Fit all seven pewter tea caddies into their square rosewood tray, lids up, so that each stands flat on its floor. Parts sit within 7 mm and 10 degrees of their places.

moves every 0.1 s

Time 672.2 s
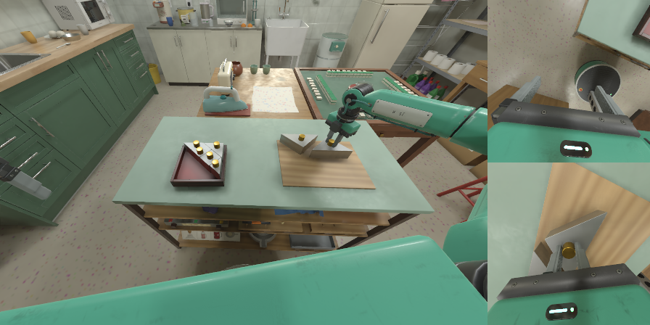C550 R599625381500600500548500412025e644555301 L379579291500600501599500515110e339555213

R500492499
R500484499
R500470499
R500460499
R500459499
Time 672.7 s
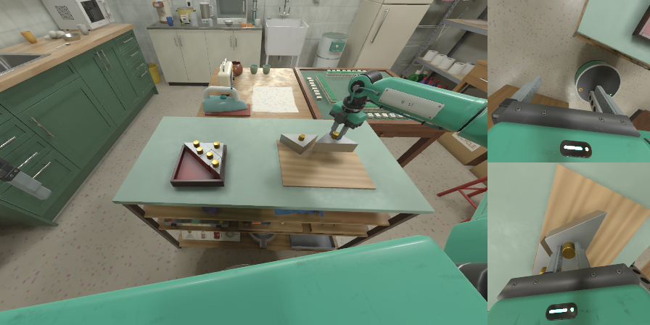C550 R599614381500600500548500412025e645552300 L379579291500600500599500515110e339555213

R500464499e499488500
R500472499
R500481499
R500490499
hold
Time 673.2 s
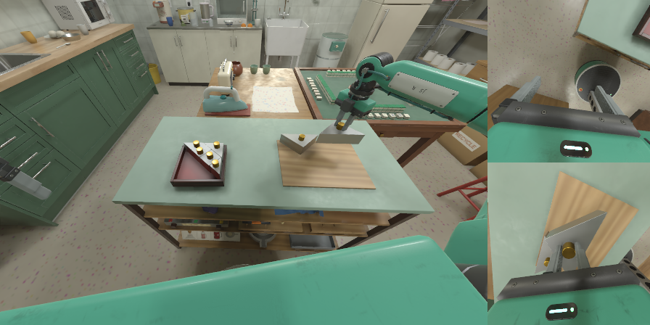C550 R599602381500600500548500412025e645548300 L379579291500600500599500515110e339555213

hold
hold
R493497497
R485497495
R474496493
R466496490
